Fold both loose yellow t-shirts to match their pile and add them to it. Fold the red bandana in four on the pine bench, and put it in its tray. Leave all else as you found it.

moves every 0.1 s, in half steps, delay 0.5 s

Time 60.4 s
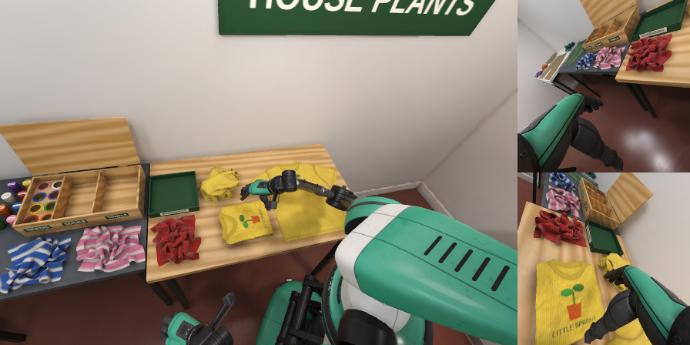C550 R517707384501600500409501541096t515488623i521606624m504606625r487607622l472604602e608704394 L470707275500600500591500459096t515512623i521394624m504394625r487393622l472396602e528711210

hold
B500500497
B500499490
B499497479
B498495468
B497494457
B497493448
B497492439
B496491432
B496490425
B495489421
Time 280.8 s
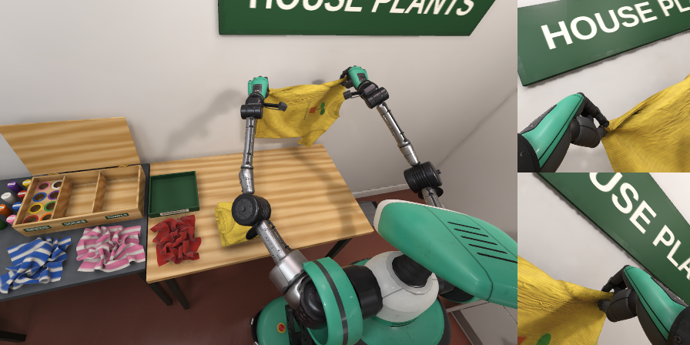C550 R603624491485568572486426566000t512541622i517554624m507545563r490543556l478541551e662649382 L522631470528563572506574433000t508456622i518455622m506455563r490457556l478458551e510654343

R499524503 L499524503
R501522497 L501524497499498503500
R503520490498500501500 L503520490497498503500
R506516483496500500500 L505518481497498503500
R507518474496500500500 L507516474496498501500e470516478
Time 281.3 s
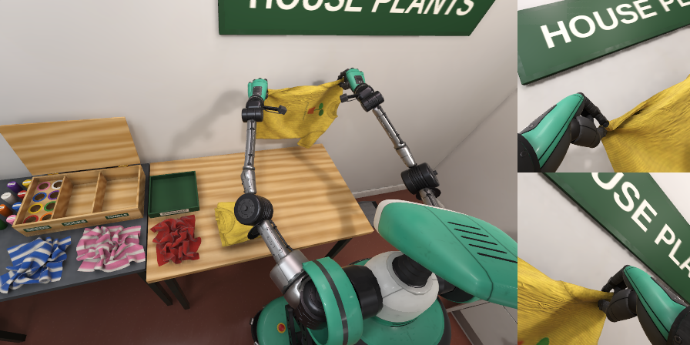C550 R602627495485565575486424563000t512541622i517554624m507545563r490543556l478541551e661651382 L522634473524561575506577436000t508456622i518455622m506455563r490457556l478458551e511655344

R509518468496500500500 L509516468496498501500
R508518467e537512496 L510516466494500502500
R510518466497500499500e536512494 L510518466494500502500
R510520466496500500500 L510518466496500501500
R508522467495500498500 L511522468496498501500
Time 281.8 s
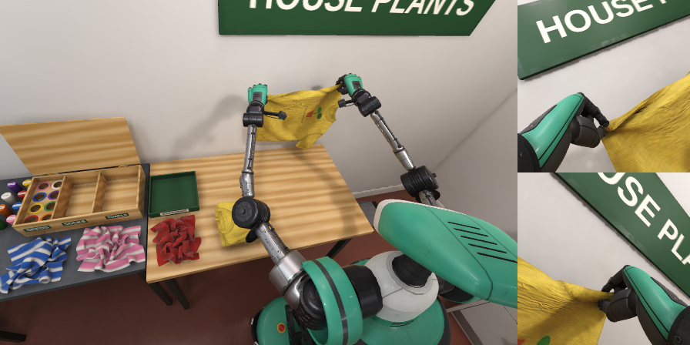C550 R603633493484565574486424564000t512541622i517554624m507545563r490543556l478541551e663655382 L522640472522563575505576435000t508456622i518455622m506455563r490457556l478458551e509659342

R507522469495500498500 L509524468494498502500
R510524470496500500500 L509524468
R509526468496500500500 L511526468494500502500
R509528468496500500500 L511528468494500502500
R508528467496500500500 L511528468495498504500
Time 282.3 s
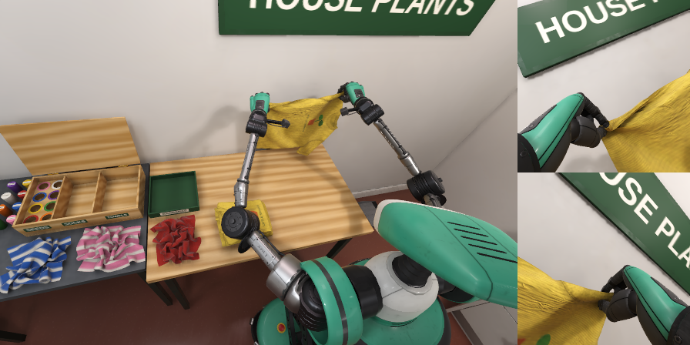C550 R605638485485568572486426566000t512541622i517554624m507545563r490543556l478541551e672660381 L524645464520565573505574433000t508455622i518455622m506455563r490457556l478458551e502664336

R510530466495500498500 L511530468
R510532466495500498500 L510532466496498501500
R510532466 L510532466494500502500t511481490i503512492
R510532466496500500500 L510532466494500502500t510485492i502507495
R509532464496500500500 L512532465494500502500t509487493i501504497
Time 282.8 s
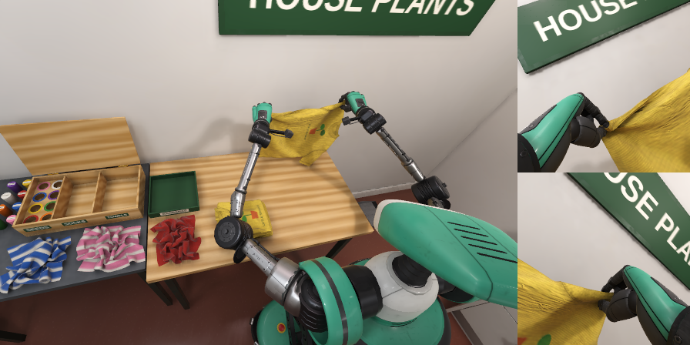C550 R607645477486570570486429569000t512541622i517554624m507545563r490543556l478541551e678664379 L526651456518569570505571430000t508455622i518455622m506455563r490457556l478458551e497670330

R509532464495500498500e529508486 L511532463494498502500t509487494
R509532464495500498500e530506484 L511532463494498502500e484508472
R511532463493500499500 L511532463494500502500
R510532461493500499500 L510532461494500502500t508489494
R510536461493500499500 L512534461492500501500
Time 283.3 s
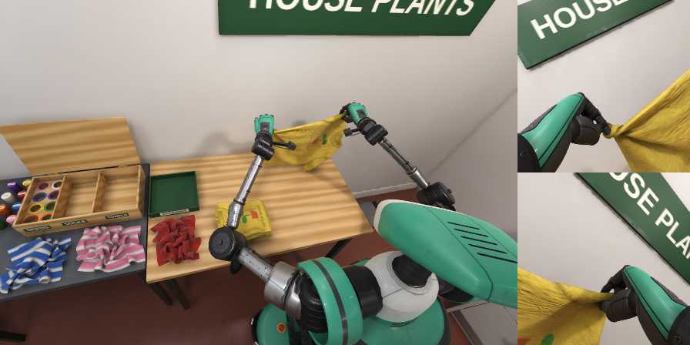C550 R609653468486573567485431571000t512541622i517554624m507545563r490543556l478541551e685669375 L529660447515571568504569427000t509444616i521469614m506454562r490457556l478458551e493675324

R510534460493500499500 L512534461492500501500
R510532461493500499500 L511532463493500503500
R507522475 L507522475
hold
R500500500498500501500
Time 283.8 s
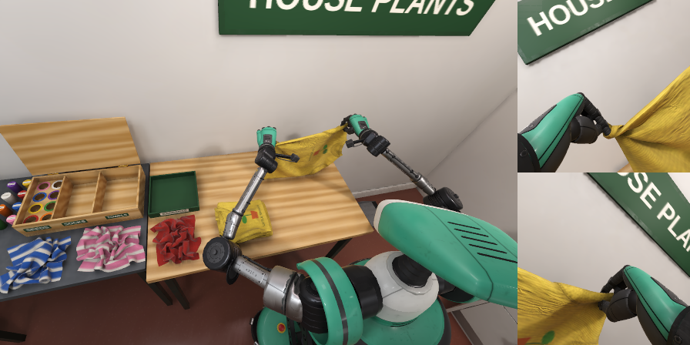C550 R612662459487576564485435574000t512541622i517554624m507545563r490543556l478541551e692671371 L531668438513575565503565424000t510442616i521469614m506454563r490457556l478458551e490678316

hold
hold
hold
L499498498
hold
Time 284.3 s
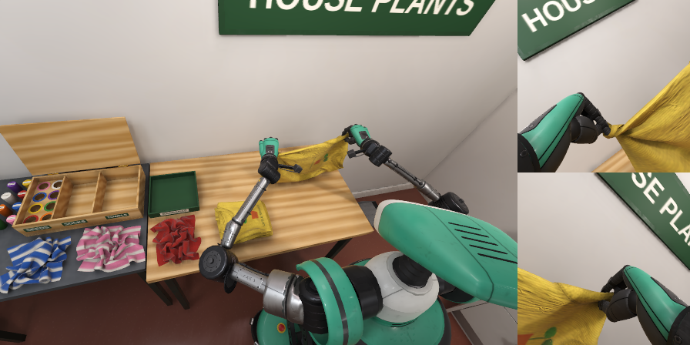C550 R614668451488578561484438577000t512541622i517554624m507545563r490543556l478541551e697673368 L533675430512578562503562422000t511442616i521469614m506454563r490457556l478458551e488680311

Lt507490495
hold
hold
hold
hold
